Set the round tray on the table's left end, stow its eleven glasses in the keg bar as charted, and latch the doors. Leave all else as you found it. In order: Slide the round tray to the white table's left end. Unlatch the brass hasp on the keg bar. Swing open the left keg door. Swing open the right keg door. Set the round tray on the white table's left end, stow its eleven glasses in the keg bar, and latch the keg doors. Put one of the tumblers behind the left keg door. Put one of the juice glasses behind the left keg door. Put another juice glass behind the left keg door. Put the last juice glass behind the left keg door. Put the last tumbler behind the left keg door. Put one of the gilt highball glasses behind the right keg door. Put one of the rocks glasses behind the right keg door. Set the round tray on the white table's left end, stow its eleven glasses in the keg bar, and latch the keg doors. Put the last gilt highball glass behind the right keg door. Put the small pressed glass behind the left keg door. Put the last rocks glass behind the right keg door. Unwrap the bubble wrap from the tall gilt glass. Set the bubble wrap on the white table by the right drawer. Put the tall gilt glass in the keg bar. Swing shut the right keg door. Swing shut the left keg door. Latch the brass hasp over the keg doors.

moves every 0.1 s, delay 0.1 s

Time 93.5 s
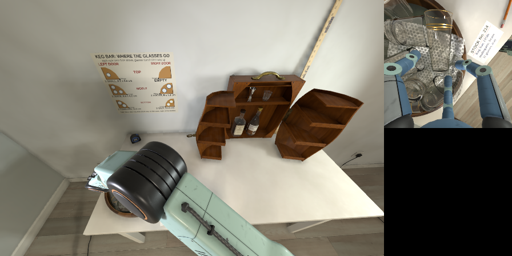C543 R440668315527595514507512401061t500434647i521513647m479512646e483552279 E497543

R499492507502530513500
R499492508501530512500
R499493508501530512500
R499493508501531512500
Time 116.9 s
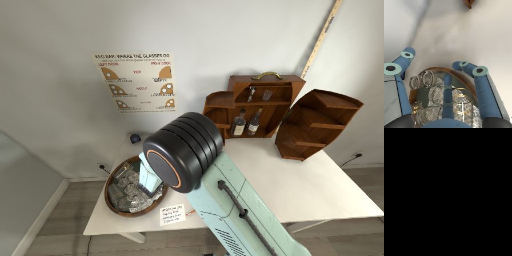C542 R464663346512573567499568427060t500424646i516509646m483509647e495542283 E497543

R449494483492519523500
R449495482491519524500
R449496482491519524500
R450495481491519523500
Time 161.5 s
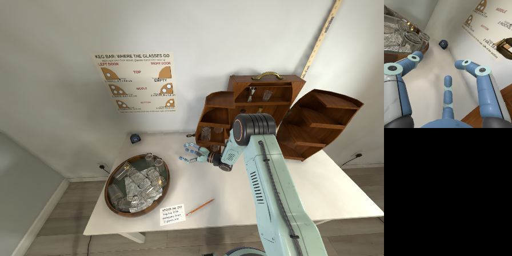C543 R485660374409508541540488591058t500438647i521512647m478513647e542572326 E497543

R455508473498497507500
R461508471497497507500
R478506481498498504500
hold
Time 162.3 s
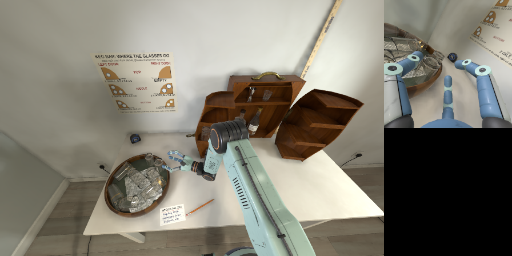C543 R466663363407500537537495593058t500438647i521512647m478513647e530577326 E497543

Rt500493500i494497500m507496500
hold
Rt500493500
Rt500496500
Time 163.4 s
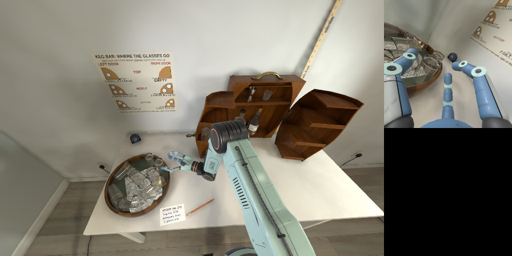C542 R466663363407500537537495593055t500429647i515509647m485509647e529579326 E497543

R478516508
R480516507
R483514506
R486511505500500500500
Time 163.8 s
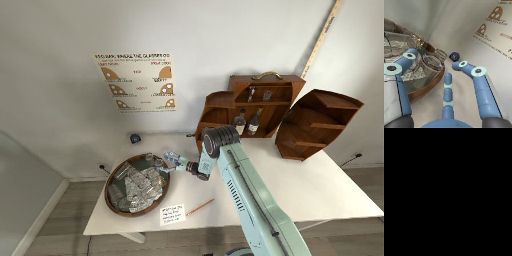C543 R457670366407500536536495593055t500429647i515509647m485509647e523586326 E497543

R488509504
R491507503
hold
R499501501
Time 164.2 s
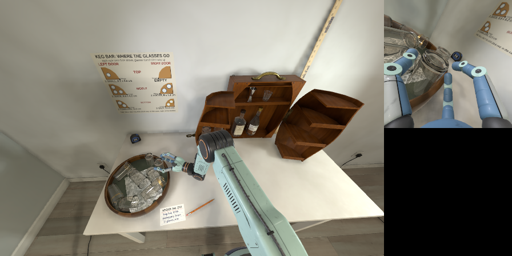C543 R452674368407500536536495593055t500429647i515509647m485509647e520590325 E497543

R500500500
hold
Rt500512500i494496500m506496500
Rt500517501
Rt500516501i494496500m506496500
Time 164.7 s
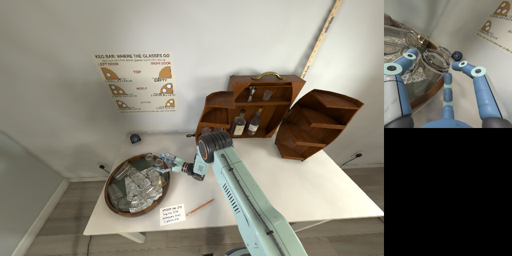C542 R452674368407500536536495593046t500435647i513507647m488507647e520590325 E497543

Rt500518499i496497499m504498499
Rt500522499i495497499m503498499
Rt500523498i493495497m505496497
Rt500523498i492491496m507493496
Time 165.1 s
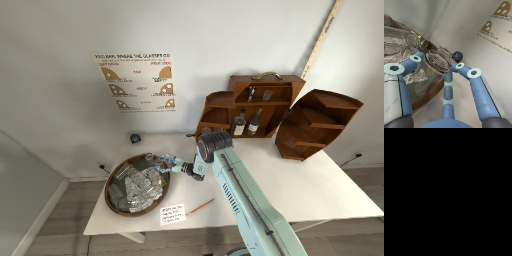C542 R452674368407500536536495593037t500443647i509508648m491507648e520590325 E497543

Rt500523498i492488495m509490495
Rt500524498i492486493m508489495
Ri493484492m509487493
hold
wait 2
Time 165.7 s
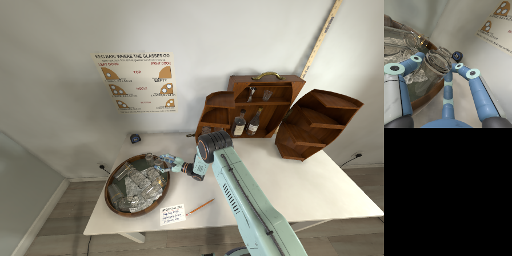C542 R452674368407500536536495593035t500442647i508506648m492505648e520590325 E497543

R500484500
R500468499
R504461497
R512465496500501500500
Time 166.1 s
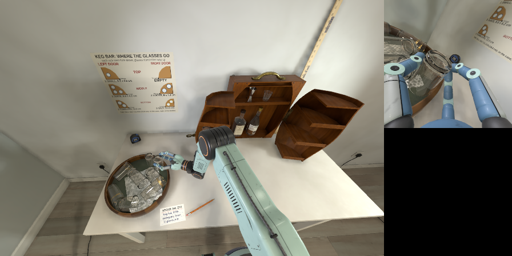C543 R453663367407501537537495593036t500443647i508506648m492506648e521579323 E497543

R527473498500504501500
R541483499500506501500
R550490499499507501500
R554492499499508501500
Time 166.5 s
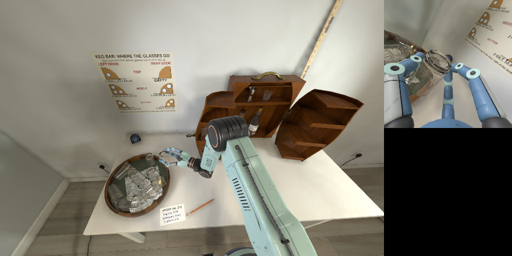C543 R469655366410500544544496590036t500443647i508506648m492506648e530569323 E497543

R554492499500509501500
R554492499500510502500
R555490500500511502500
R555488501500513502500
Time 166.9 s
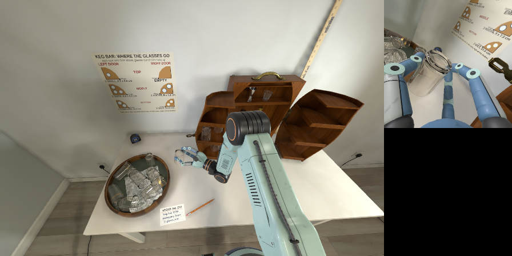C543 R492651366418499557557497582036t500443647i508506648m492506648e545565324 E497543

R554485502501514502500
R553484503501515501500
R551482504500516501500
R550480504500516500500
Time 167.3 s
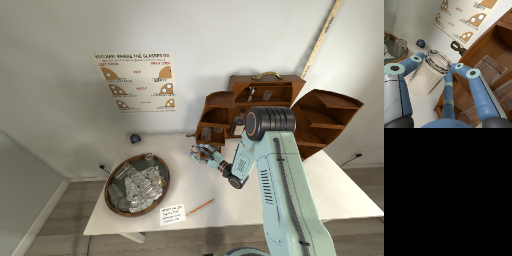C543 R516644368432497574574498568036t500443647i508506648m492506648e557559321 E497543

R551478503501515499500
R550478501501514499500
R551479499500513499500
R552479498499512498500
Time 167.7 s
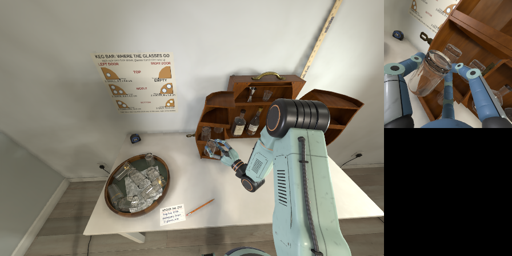C543 R538634368449498586586496551035t500443647i508506648m492506648e568549314 E497543

R551480495498511498500
R548481493498510498500
R529488495499506499500
R510496499
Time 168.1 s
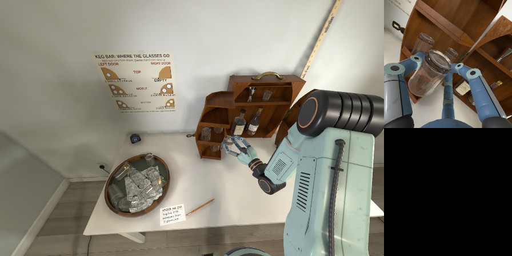C542 R557627367461501592592494539036t500443647i508506648m492506648e576540305 E497543

hold
R499500501
hold
hold
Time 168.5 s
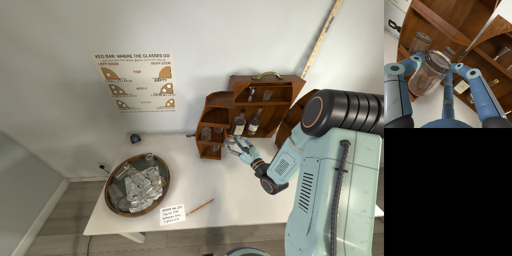C543 R557627367461501592592494539036t500443647i508506648m492506648e576540305 E497543

R497499504497500497500
R494498510495500494500
R492498516
R491499520498501498500
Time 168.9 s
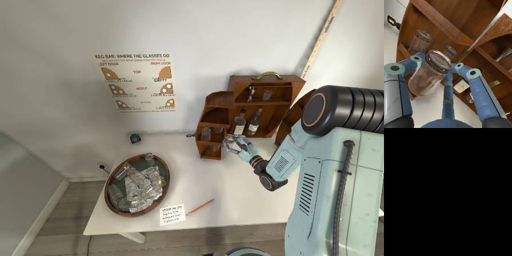C542 R555627371461507592592491539036t500443647i508506648m492506648e572537303 E497543

R491499522
R490499523
R490500523
R490499523
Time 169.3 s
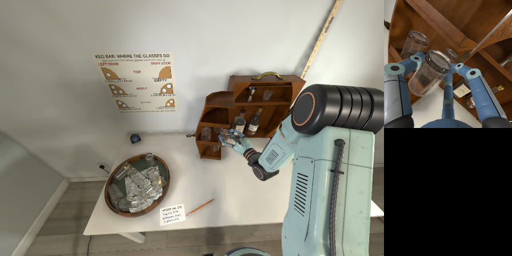C542 R551627381462509592592491539036t500443647i508506648m492506648e567537304 E497543

R491499521
R491499519
R493499516
R495500512
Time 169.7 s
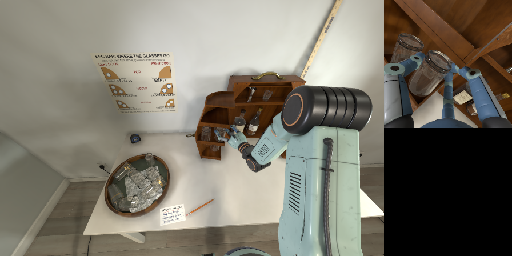C543 R547627389462509592592491539036t500443647i508506648m492506648e564539306 E497543

R497501506
R499502502
R500504500
R501507500
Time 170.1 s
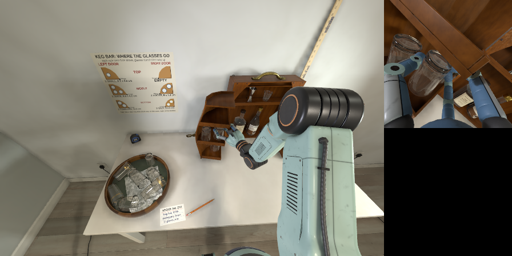C542 R546628391462509592592491539036t500443647i508506648m492506648e563540308 E497543

R500508500
R500508500
R500509499
R500508499
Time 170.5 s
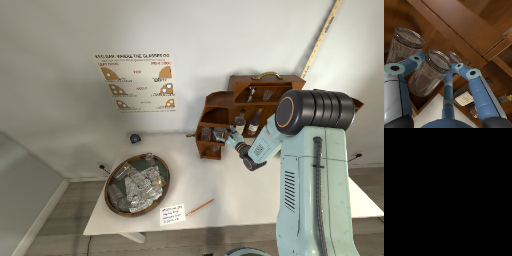C543 R547632391462509592592490539036t500443647i508506648m492506648e564543310 E497543

R500505500
hold
hold
Rt500520499i495489495m498501500
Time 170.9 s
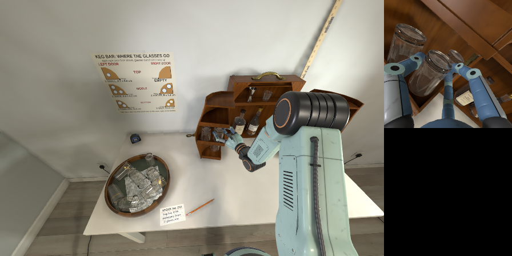C542 R547633391462509592592491539036t500443647i509506648m492506648e564544311 E497543

Rt500487499i506503500m494503500
Rt500483497
Rt500480496i506502500m493502500
Rt500489498i505502500m496501500
Rt500502501i502501499m499500499
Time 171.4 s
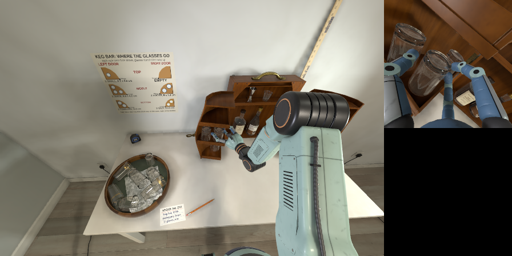C543 R547633391462509592592491539056t500425645i514509648m486509648e564544311 E497543

Rt500509502i500500499
Rt500509502
hold
hold
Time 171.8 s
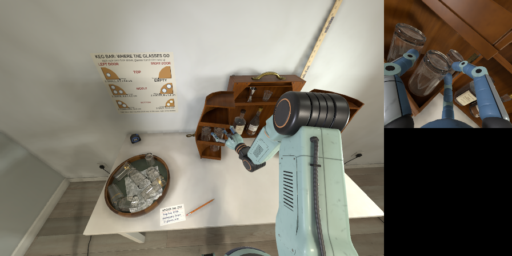C543 R547633391462509592592491539052t500432647i515509647m486509647e564544311 E497543

R504501495t500501500
R509501489
R512500480500500501500
R511500472500502503500
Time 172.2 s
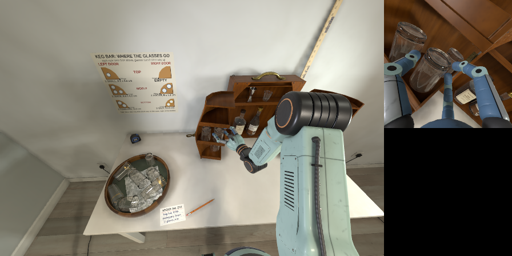C543 R549633387462509592592491539051t500434647i515509647m486509647e567543310 E497543

R507502466498507507500
R502504465497512511500
R496507470496516514500
R491511476495519515500
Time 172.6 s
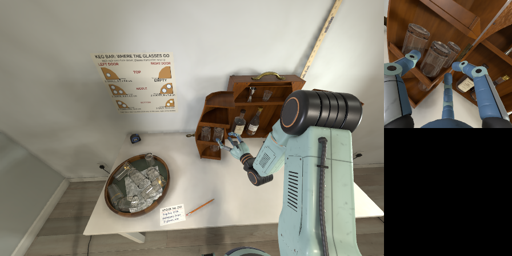C542 R552634373473508596596504527051t500434647i515509647m486509647e564543310 E497543

R486512483495520514500
R482513489495519512500
R478513493495518510500
R475512495496518509500
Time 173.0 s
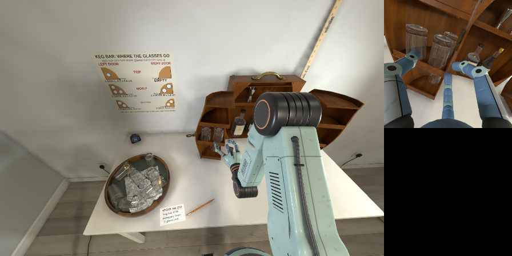C543 R546639367498513599597524499051t500434647i515509647m486509647e544545312 E497543

R472511495496519510500
R469512494496519511500
R465513491494519514500
R461515488493519516500
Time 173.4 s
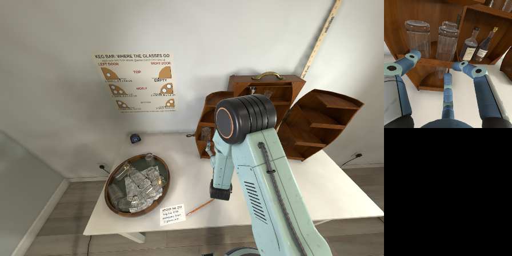C542 R535645364522520595588537471051t500434647i515509647m486509647e521545306 E497543

R456517485491519519500
R454519484489517520500
R451518485489515521500
R449517486488513522500
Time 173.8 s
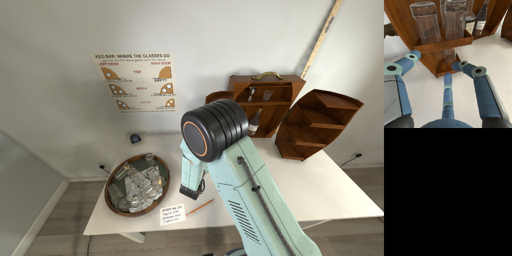C542 R517653358538541583564553444051t500434647i515509647m486509647e507542294 E497543

R449514488488511521500
R449511490489509521500
R448509491491508521500
R447507492491508522500
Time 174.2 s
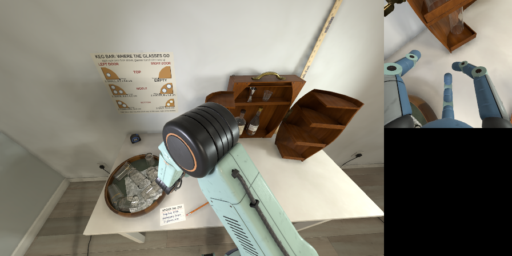C542 R494659352533565569536559427051t500434647i515509647m486509647e502540288 E497543

R447505494492508521500
R447504495492509521500
R447503495492510520500
R447502494493511520500
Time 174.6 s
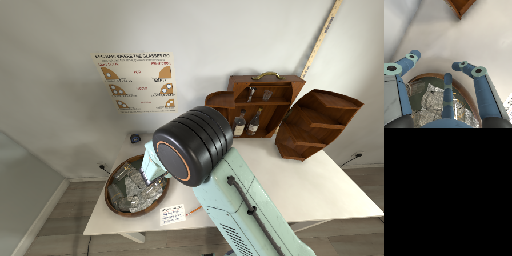C542 R470662349519580557507556418051t500434647i515509647m486509647e499541286 E497543

R448503493493512520500
R448503492493513520500
R449503491493514519500
R449504488492515518500
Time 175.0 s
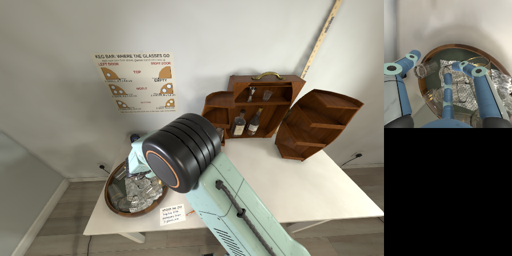C543 R447663345504589546476545414051t500434647i515509647m486509647e494545285 E497543

R449504486491515518500
R449505484490516518500
R450505482489516517500
R455504482489514515500
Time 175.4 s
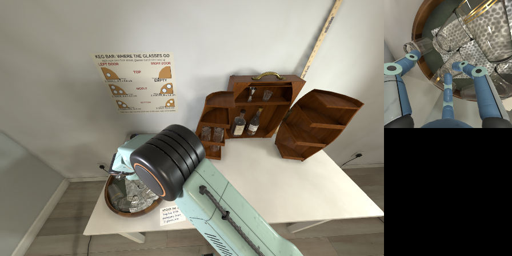C542 R424666339490593534446524419051t500434647i515509647m486509647e487552284 E497543

R471502487493509510500
hold
R500500500
hold
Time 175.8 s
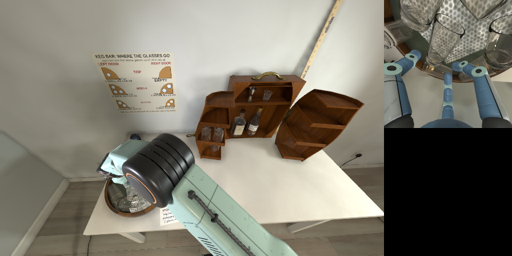C542 R414666334483594528436511424051t500434647i515509647m486509647e485554284 E497543

Rt500495500i502500500m498501500
Rt500496501
Rt500496501
Rt500496500
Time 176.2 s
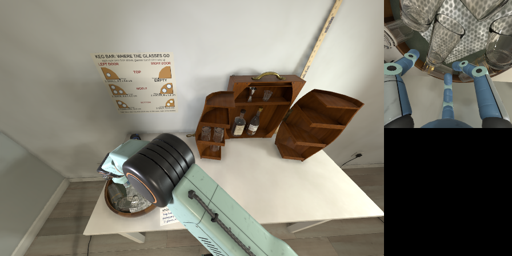C542 R414666334482594528436511424057t500429648i517509647m484510647e485554284 E497543

Rt500494499
Rt500494499
Rt500495499
Rt500495499
hold
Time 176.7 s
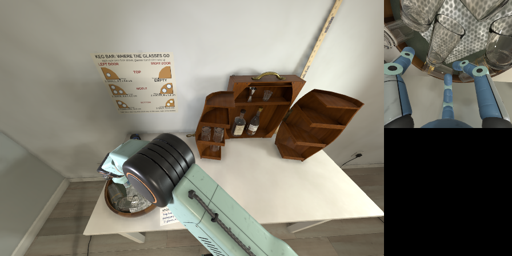C542 R414666334482594528436511424063t500419646i517509647m484510647e485554284 E497543

Rt500498500
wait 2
R498512502499500499500
R497523503499501498500
R497529504
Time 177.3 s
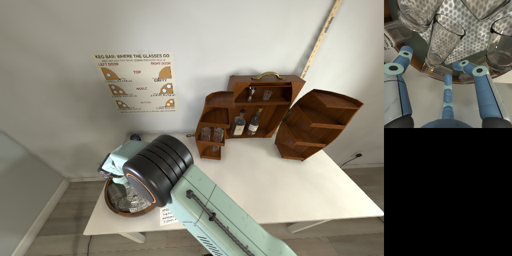C542 R413671335484595527436511424063t500419646i517509647m484510647e483558285 E497543

R497526504
R498522504
R499519503
R499515502
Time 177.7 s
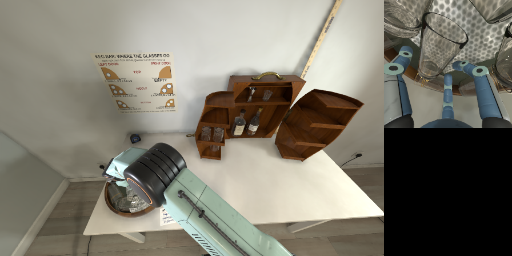C542 R412681337484595527435511424063t500419646i517509647m484510647e480566287 E497543

R499512501
R499506501
hold
hold
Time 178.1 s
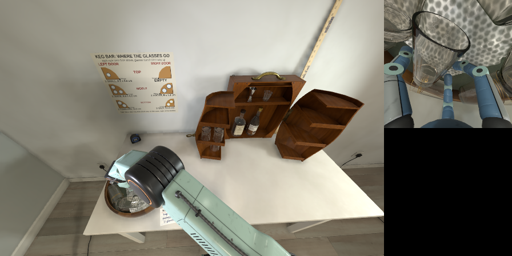C542 R412684337484595527435511424063t500419646i517509647m484510647e479569288 E497543

R501501501
R501502502
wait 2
R500500500
hold
Rt500509501i494497501m506497501
hold
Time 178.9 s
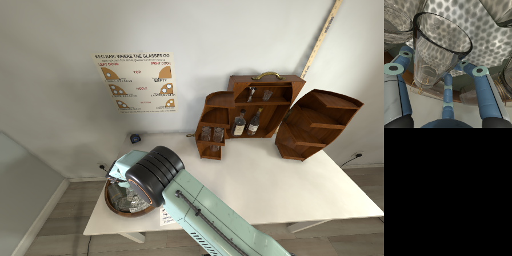C542 R413685338484595527436511424063t500419646i517509647m484510647e480569288 E497543

Rt500509501i494497501m506496501
Rt500510500i494497499m506496499
Rt500512500
Rt500512499m505497498
